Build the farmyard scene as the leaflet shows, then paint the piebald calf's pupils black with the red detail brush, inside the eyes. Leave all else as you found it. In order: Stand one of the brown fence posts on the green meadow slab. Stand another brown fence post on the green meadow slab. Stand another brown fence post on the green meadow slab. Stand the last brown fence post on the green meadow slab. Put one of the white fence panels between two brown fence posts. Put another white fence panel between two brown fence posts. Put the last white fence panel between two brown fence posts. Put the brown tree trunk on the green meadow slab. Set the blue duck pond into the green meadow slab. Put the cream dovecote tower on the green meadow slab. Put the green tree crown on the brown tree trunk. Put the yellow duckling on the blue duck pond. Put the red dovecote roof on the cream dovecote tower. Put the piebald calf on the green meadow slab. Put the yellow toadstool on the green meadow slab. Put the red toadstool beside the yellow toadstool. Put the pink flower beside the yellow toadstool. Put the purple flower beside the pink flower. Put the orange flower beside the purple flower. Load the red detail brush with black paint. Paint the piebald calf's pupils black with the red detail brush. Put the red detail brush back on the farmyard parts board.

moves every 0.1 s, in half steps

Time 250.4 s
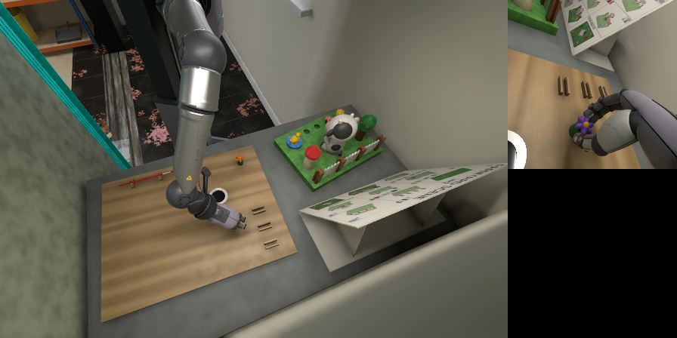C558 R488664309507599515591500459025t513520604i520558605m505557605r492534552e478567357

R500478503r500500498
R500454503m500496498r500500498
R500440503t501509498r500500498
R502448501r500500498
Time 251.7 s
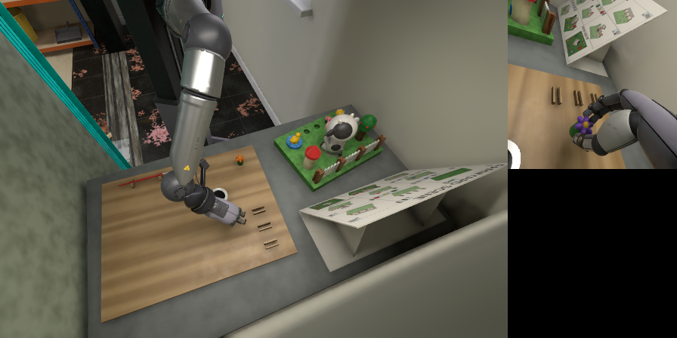C558 R488654308507599515591500459025t513520605i520558606m505557605r492536547e481561359

Rm500495498
R500498503
hold
hold
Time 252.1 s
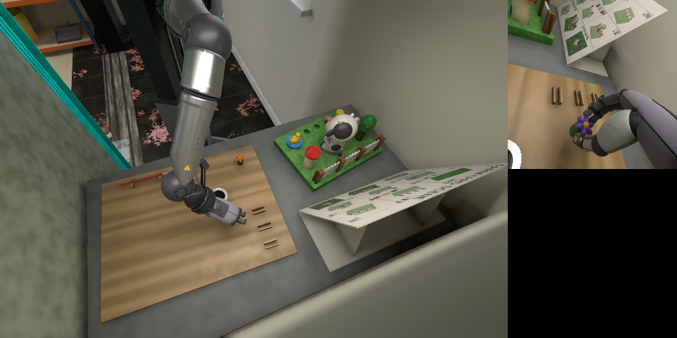C558 R488655309507599515591500459025t513520604i520557605m505557605r492536547e481561359

R505478531e510470513
R508460563e520440527
R515460598e532426541
R519474619
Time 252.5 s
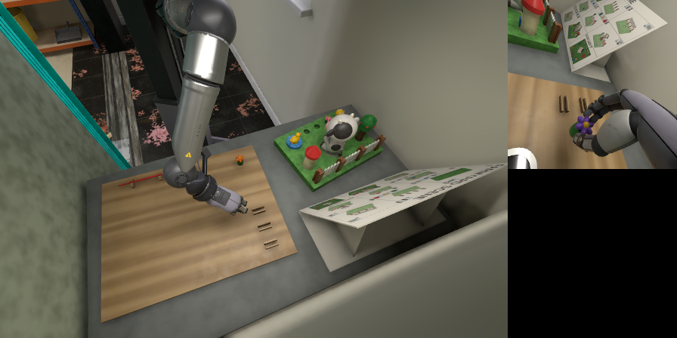C558 R489650317507599515591500459024t513520604i520557605m505557605r492536547e484553363

R527488627
R533494629
R537498627
R539498629
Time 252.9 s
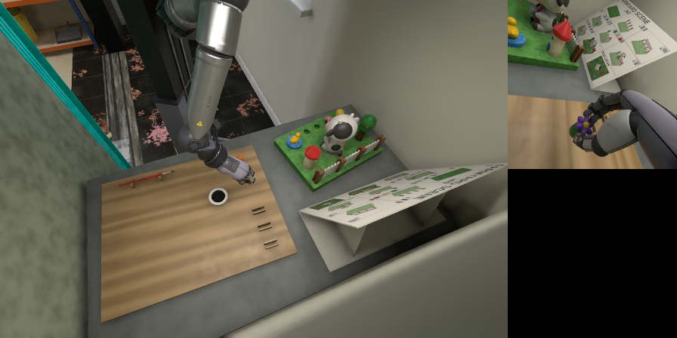C558 R495649339507599515591500459024t513520604i520557605m505557605r492536547e490543371

R539498629
R542498628
R546498626
R553498624501498498500
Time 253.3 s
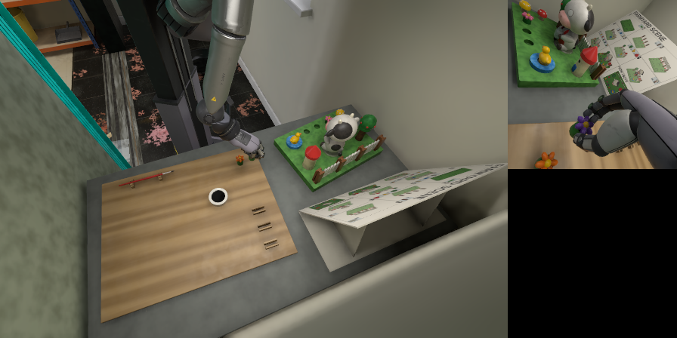C558 R503649361507599515591500459024t513520604i520557605m505557605r492536547e496537380

R563498616
R573498609
R585500600
R594500592t502511498
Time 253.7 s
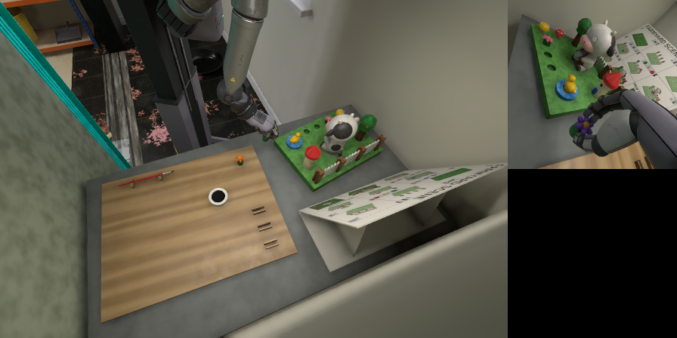C558 R515649380507599515592499460024t513520604i520557605m505557605r492536547e503535392

R604502582
R611502572
R618502563
R621502555
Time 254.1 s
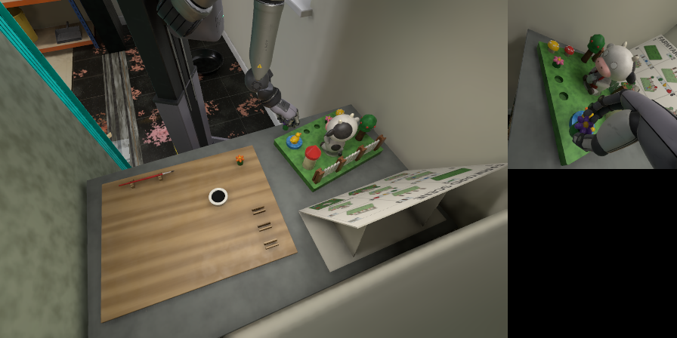C558 R534649393507599515592500460025t513520605i520557605m505557604r492536547e508534405

R623502552
R621504548
R615514546
R601522542
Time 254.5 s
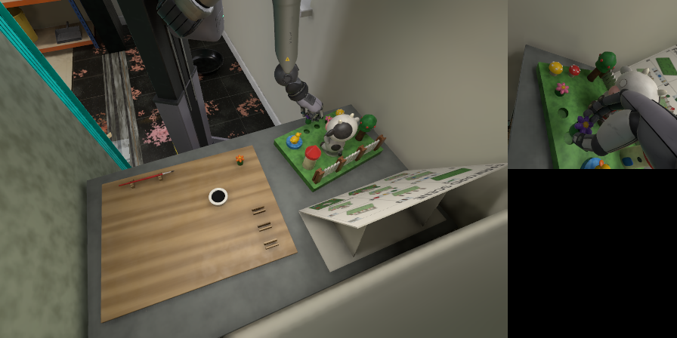C558 R556651401507599516592500460025t513520605i520557605m505557604r492536547e513537413

R566520529
R532510514
hold
R499498502
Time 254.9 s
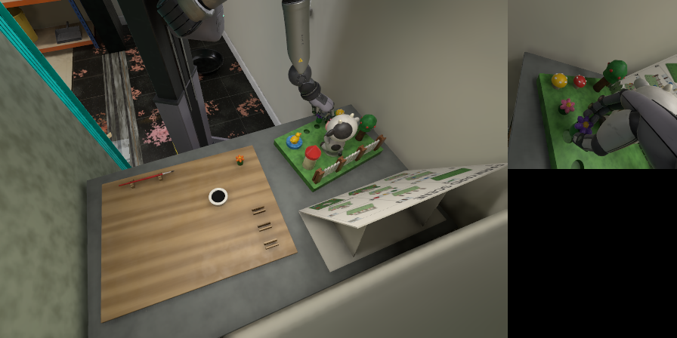C558 R565653404507598516592500460025t513520605i520557605m505557604r492536547e516542416

hold
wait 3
R497498500
hold
R498498499
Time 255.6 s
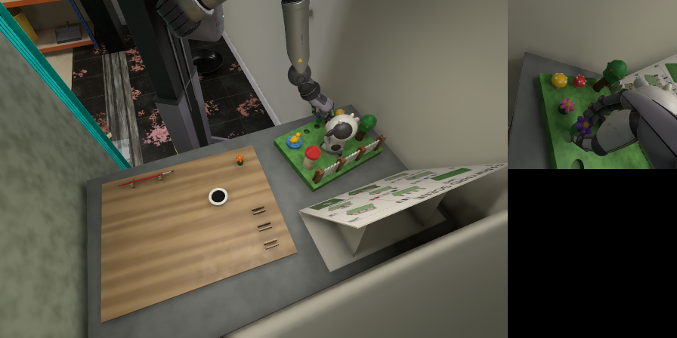C558 R564653404507598516592500460025t513520605i520557605m505557604r492536547e516542416

hold
hold
R499498502
hold
R498506503498500499500
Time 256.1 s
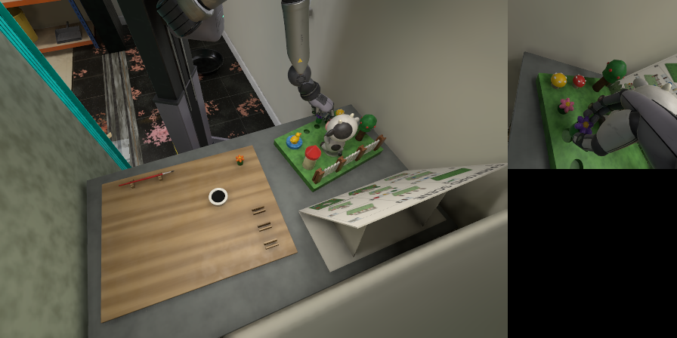C558 R564653404507598516592500460025t513520605i520557605m505557604r492536547e516542416

R498520503
R498530503497500500500
R500528503
R500524503t500512497m500496499
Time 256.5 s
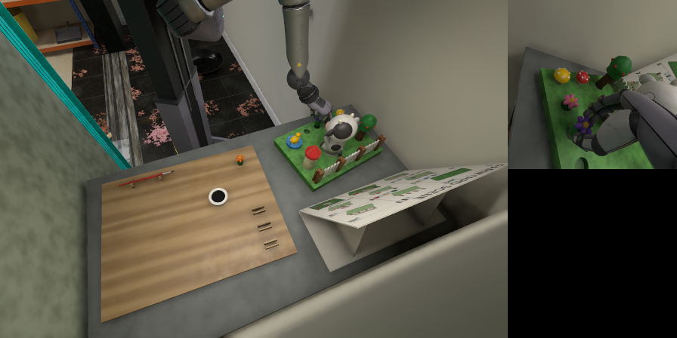C558 R564657404507599515592499460025t513520605i520557605m505557604r492536547e518545417

R499520502
R497520500
R499518502
R499516502
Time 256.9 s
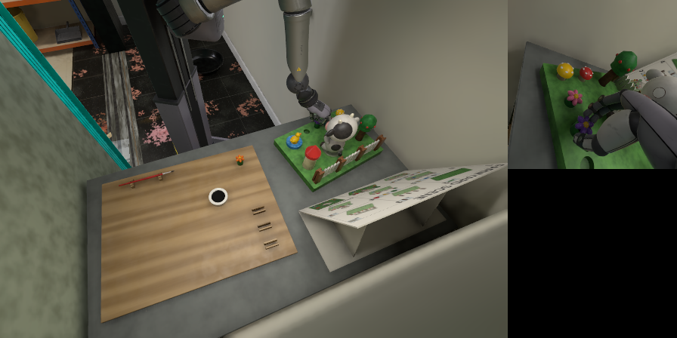C558 R564661404507599514592499460024t513520604i520558605m506557605r492536547e519549417

hold
hold
hold
Rt501508498i499495499m500496499
Rt500503500i500498500m500499500
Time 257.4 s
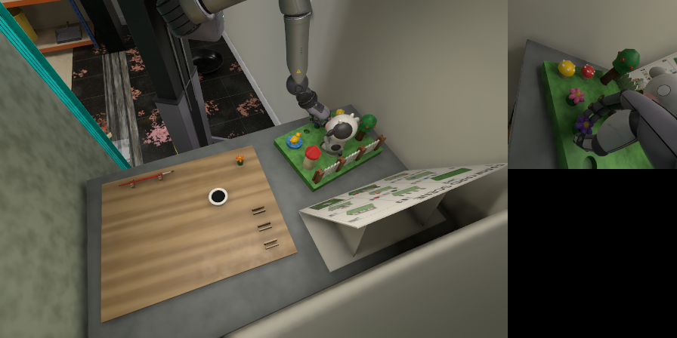C558 R564663404507599514592499460025t513520604i520558605m506557605r492536547e520550417

Rt500499500i500501500m500501500
Rt500498500i500502500m500502500
Rt500497500i500503500m500503500
Rt500496500i500504500m500504500
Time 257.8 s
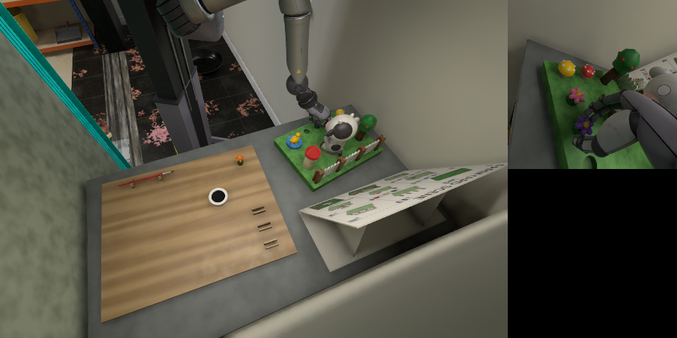C558 R564663404507599514592499460029t512518605i520560605m506560605r492536547e520550417

Rt500493500i500507500m500507500r500499504
Rt500495500
Rr500499504
Rr500499504
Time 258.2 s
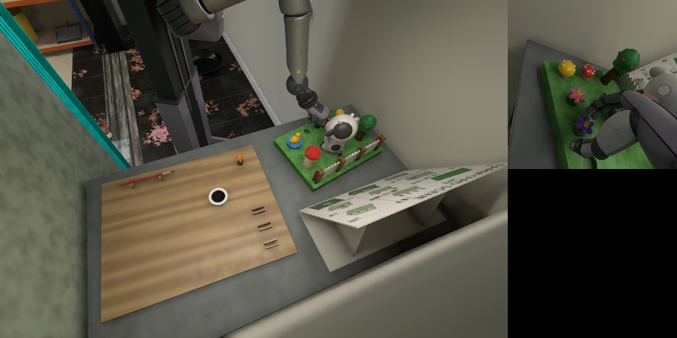C558 R564663404507599514592499460042t512512605i520567605m506566605r492535551e520550417

Rr500499504
Rr500499503
hold
Rr500500501
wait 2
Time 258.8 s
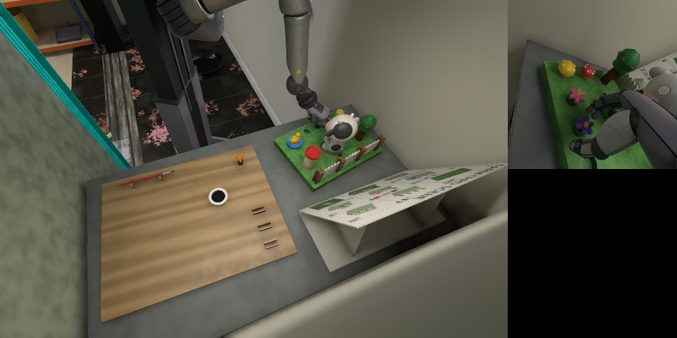C558 R564663404507599514592499460043t512512605i520567605m506567605r492534555e520550417

R485460494498496499500t500498500i500502500m500502500
R466424482496492499500e464428488
R436412465496486499500e453414470
R410430453493480500500e450426453
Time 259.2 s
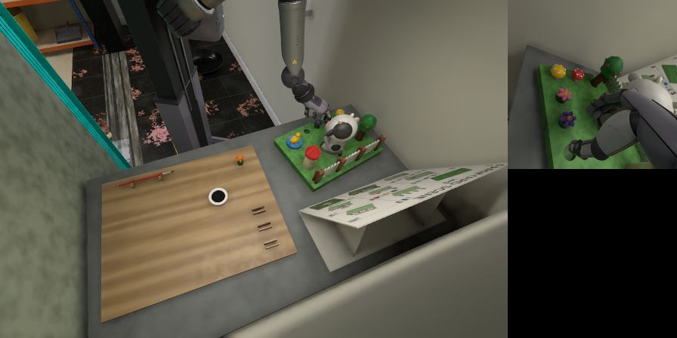C558 R557651400507599512594498465046t512510605i520569605m506568605r492534555e515540415

R393460446492476501500
R385482440492476501500
R384496439493476502500
R381498439493478502500
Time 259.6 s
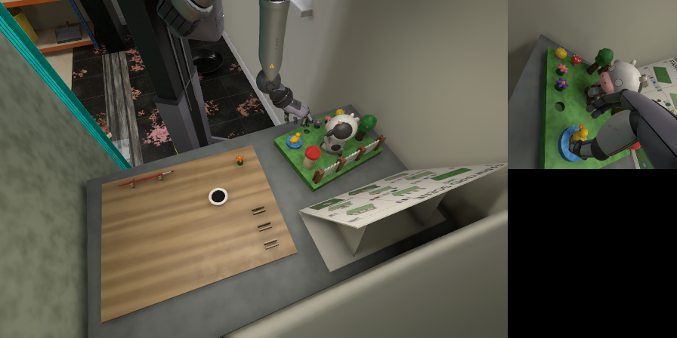C558 R537648389505600508598497479046t512510605i520569605m506568605r492534555e508534404

R381500439493478502500
R381500439493478502500
R382504437493476502500
R382506437493476502500
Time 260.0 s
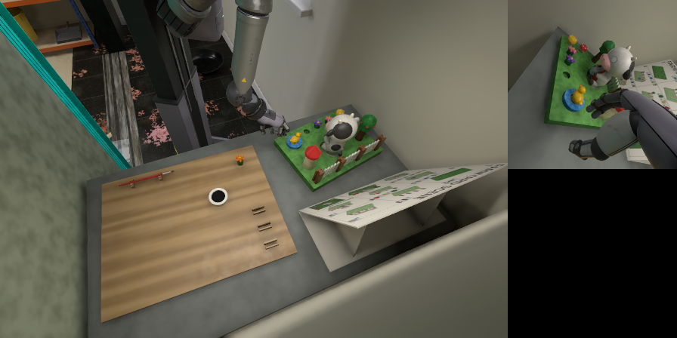C558 R517648378503600505600497493046t512510605i520569605m506568605r492534555e502534391

R382512437492476504500
R385520440492478504500
R395536444494480505500
R409546452495482504500
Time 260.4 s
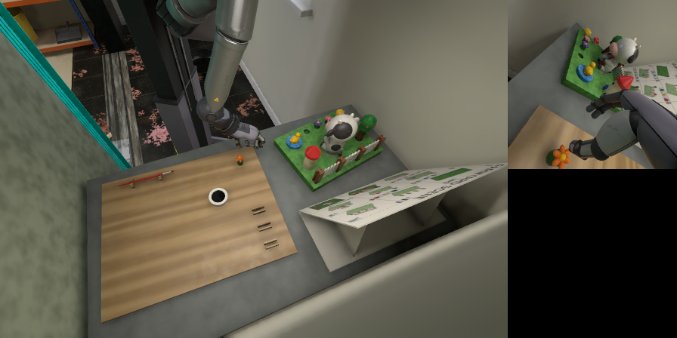C558 R497653367501600501600499507046t512510605i520569605m506568605r492534555e497540379

R440536470
R471518486
hold
hold
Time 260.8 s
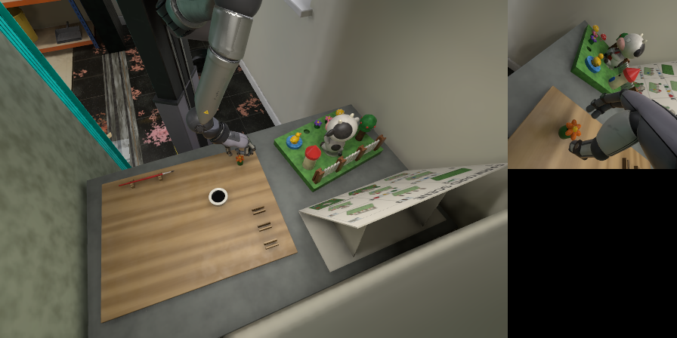C558 R491657364501600500599499510046t512510605i520569605m506568605r492534555e495546373

hold
hold
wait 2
R502500504
hold
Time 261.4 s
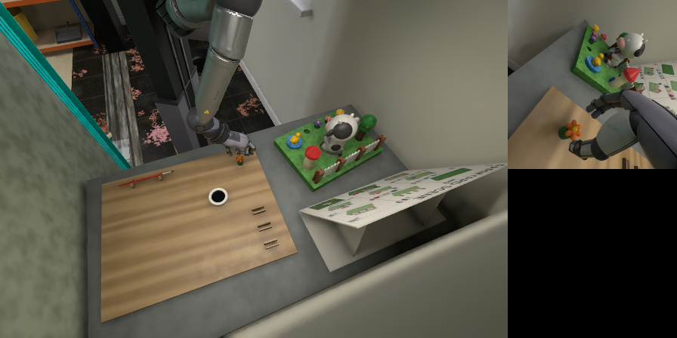C558 R491657364500600500599500510046t512510605i520569605m506568605r492534555e495546373

hold
R502498501
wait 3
R499516502
R497534500
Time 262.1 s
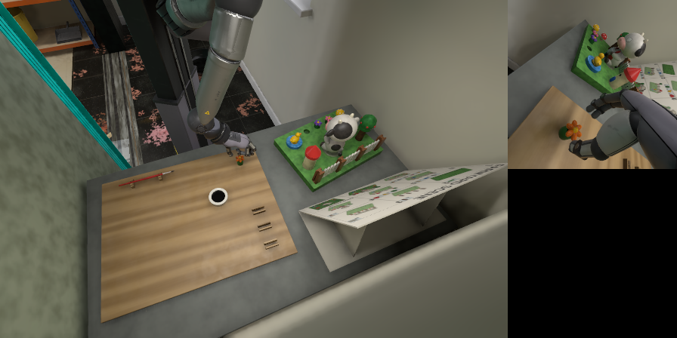C558 R492658364500600500599500510046t512510605i520569605m506568605r492534555e495547373

R497540500
R500532500
R499518502
hold
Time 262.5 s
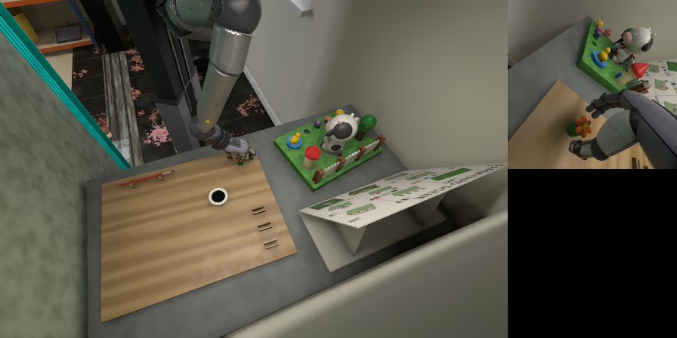C558 R491664364500600500599500510046t512510605i520569605m506568605r492534555e495552370

hold
Rt500505500i500496500m500496500
Ri500495500m500495500
Rt500505500i500495500m500495500
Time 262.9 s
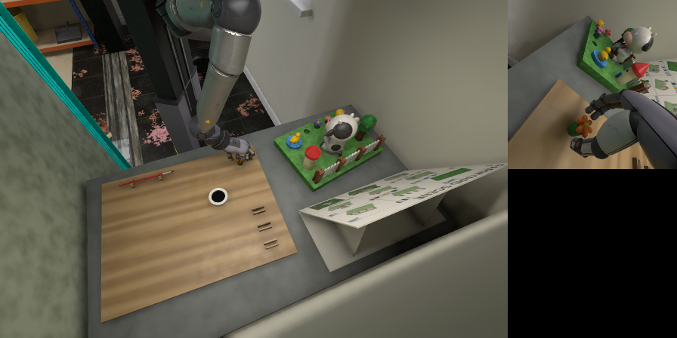C558 R491664364500600500599500510038t512514605i520565605m506565605r492534555e494552370

Rt500504500i500495500m500495500
Rt500504500i500495500m500495500
Rt500504500i500495500m500495500
Rt500504500i500495500m500495500
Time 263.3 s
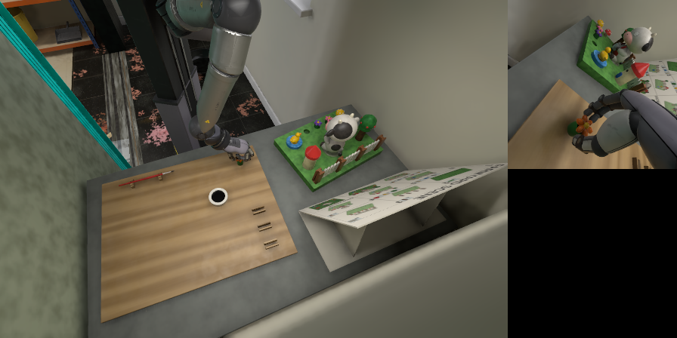C558 R491664364500600500599500510028t512518605i520559605m506559605r492534555e494552370

Rt500505500i500494500m500495500
Rt500501500i500499500m500499500
Rt501505499i499498499m500499499
Rt501510498i499496499m499497499r500500498
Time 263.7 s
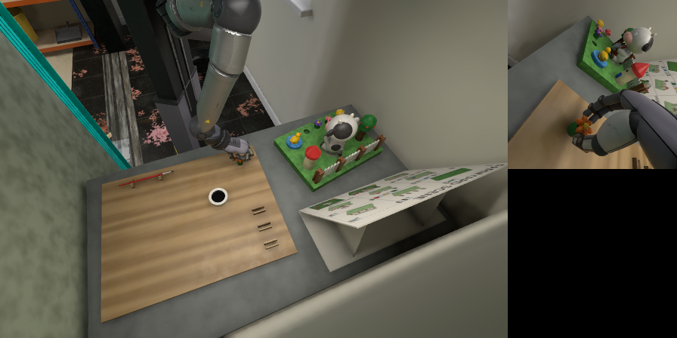C558 R491664364500600500599500510026t513519605i520558605m506557605r492534555e494552370

Rt501512497i499494498m499495498
R500498503r500500497
R500490503t501512497i499493498m500493498
R502478501r500500498
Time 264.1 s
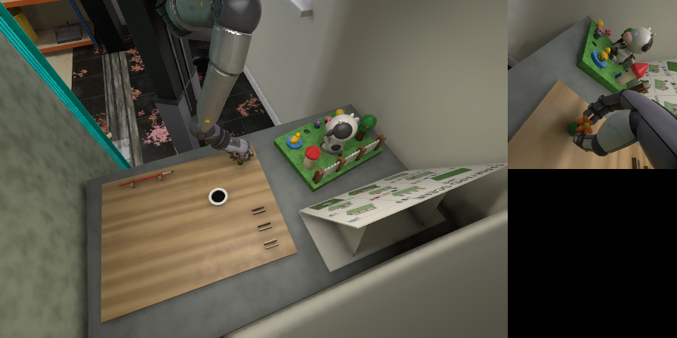C558 R491663364500600500599500510024t513520604i520557605m505557605r492534552e495552370

R502456501m500494498r500500498
R500440503
R500450503t500512497i499493499r500500498
hold
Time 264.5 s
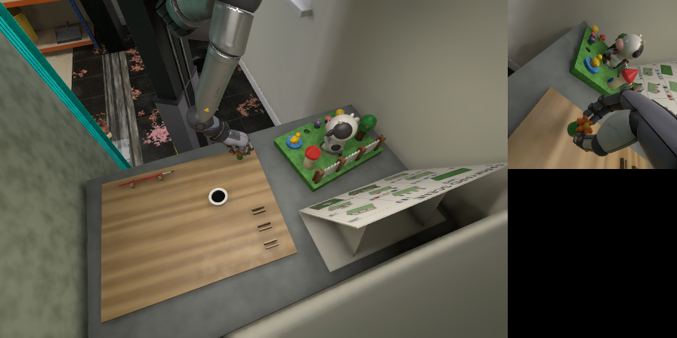C558 R491655364500600500599500510024t513520604i520557605m505556605r492534550e496545374

Rr500501498
hold
R499498502
Rr500501499
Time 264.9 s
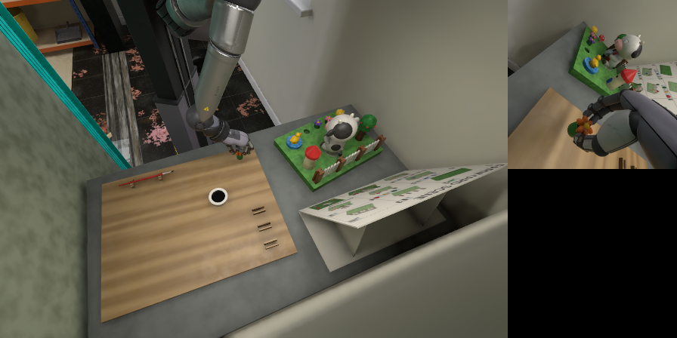C558 R491654364500600500599500510024t512520604i520557606m505556605r492535548e496544375

R513484510500502500500
R536458522500508500500
R564444538502516501500
R589446551502524501500
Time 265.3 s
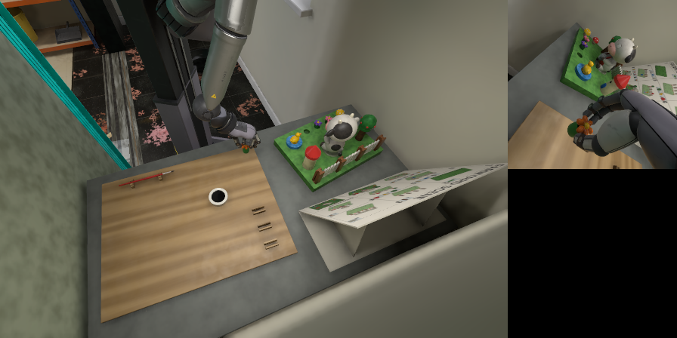C558 R499648368500600500600500504024t512520604i520557606m505556605r492536548e497538381

R603460559500528500500
R611474562500530500500
R612486563500530500500
R614492565503530500500
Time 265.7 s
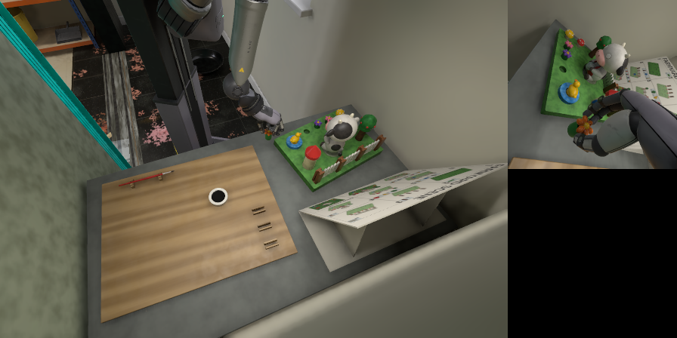C558 R518644378500600500599501486024t512520604i520557606m505556605r492536548e502530397

R614496567501530498500
R614498567501530498500
R613502566500530500500
R613508566503530500500e531522600
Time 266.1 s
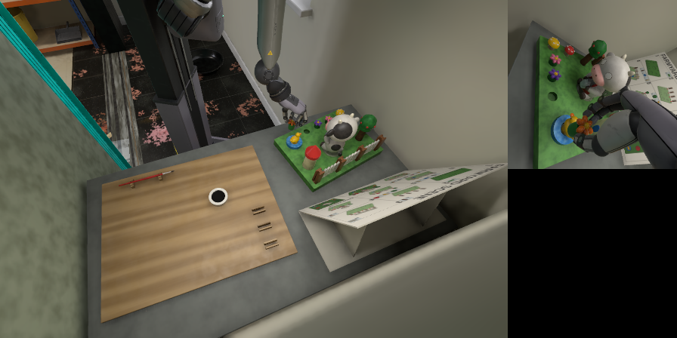C558 R538644389500600501595501468024t512520604i520557606m505556605r492536548e507530413

R604526562503528500500e538542590
R589554554501526498500e545562563
R565560540500520500500e539562534
R535542523
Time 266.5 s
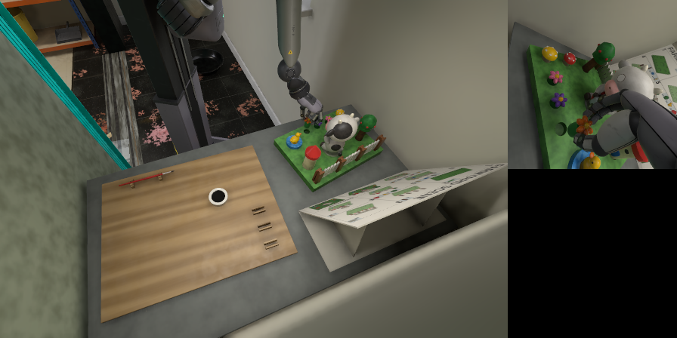C558 R553652397500600502589501455024t512520604i520557606m505556605r492536548e514538425

R513518510
hold
hold
hold
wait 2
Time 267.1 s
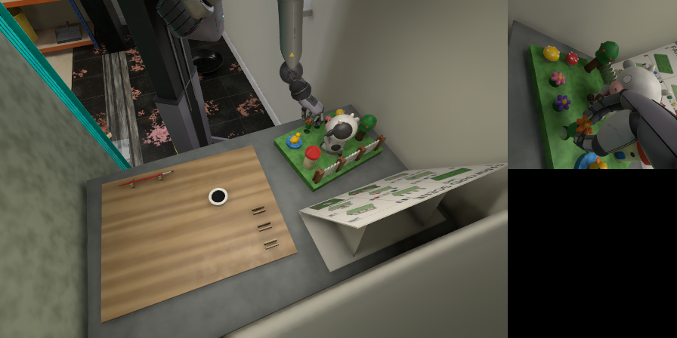C558 R554654398500600502589501454024t512520604i520557606m505556605r492536548e515541426

R497498500
hold
R497498500
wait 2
R499514502e507510488
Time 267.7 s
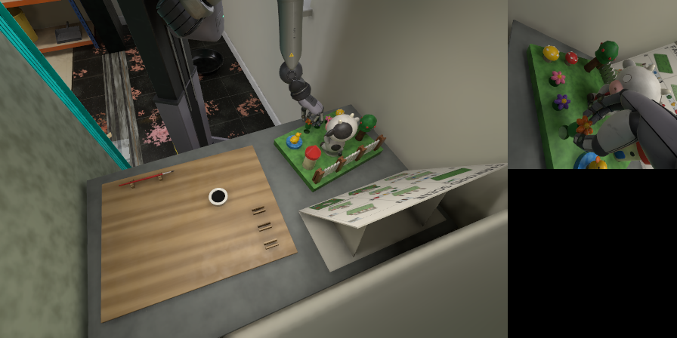C558 R554654398500600502589501454024t512520604i520557606m505556605r492536548e515541426

R499528502501500498500e513522480
R499532502e515526484
R499528502e513524490
R499522502e511520496
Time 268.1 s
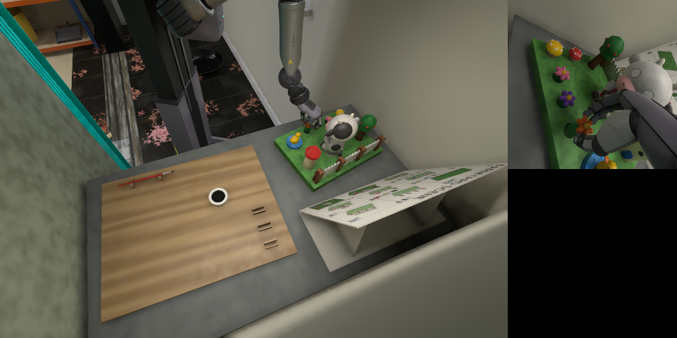C558 R554658397500600503589501454024t512520604i520557606m505556605r492536548e517544423

R498520503e510520497
R499518502e508518499
R499518502e507518500
R499512502e504512501
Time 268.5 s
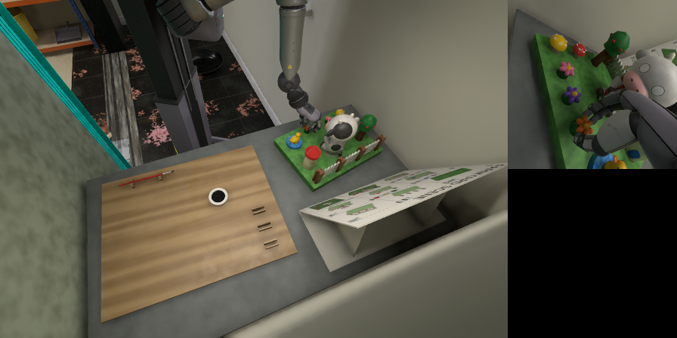C558 R554662398500600503589501454024t512520604i520557606m505556605r492536548e519548423

Re503506500
hold
hold
hold
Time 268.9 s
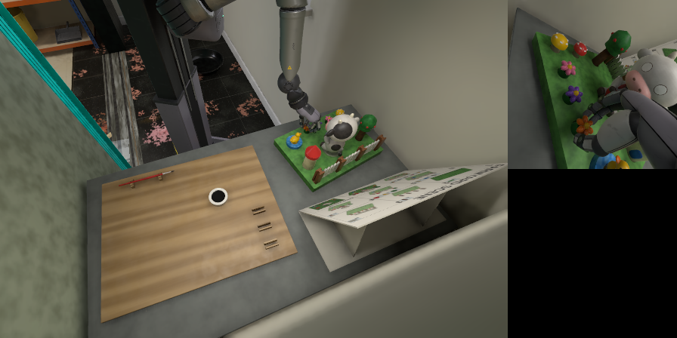C558 R554663398501600503589501454024t512520604i520557605m505556605r492536548e519548423

Rt500509498i499495498m500496499
Rt500503500i500498500m500499500
Rt500499500i500501500m500501500
Rt500498500i500502500m500502500
Rt500497500i500503500m500503500
Rt500496500i500504500m500504500
Rt500494500i500509500m500508500r500499503
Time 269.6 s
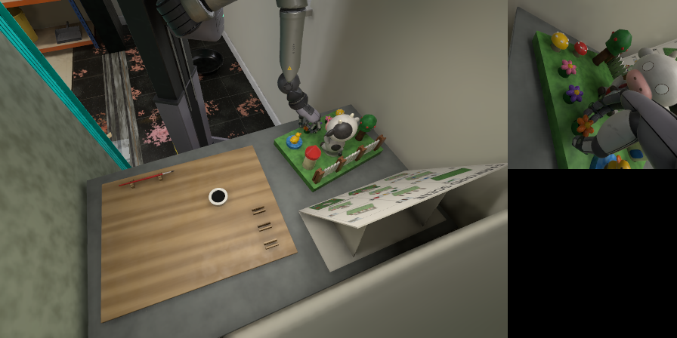C558 R554663398500600503589501454030t512517605i520560606m505559605r492536548e519548423

Ri500507500r500499504
Rt501497500r500499505
Rr500499505
hold
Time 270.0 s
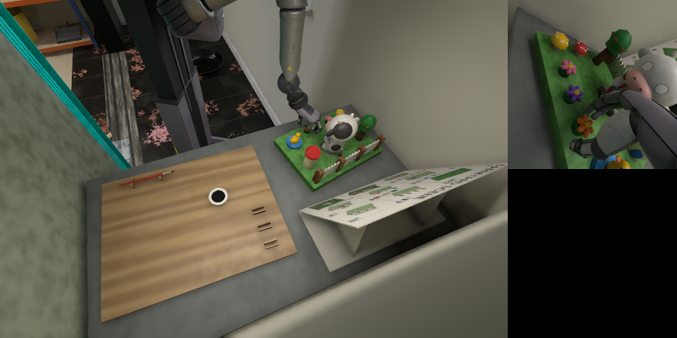C558 R554663398500600503589501454042t513512605i520567606m505566605r492534553e519548423

hold
Rr500500501
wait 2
R499468502
R499442502
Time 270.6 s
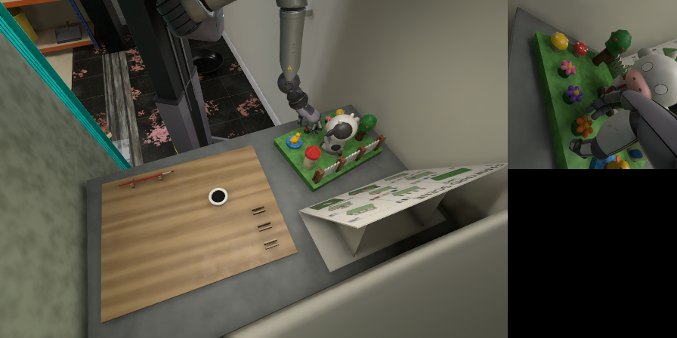C558 R554662398500600503589501454043t513511605i520567606m505567605r492534555e519547423

R499444502
hold
hold
hold
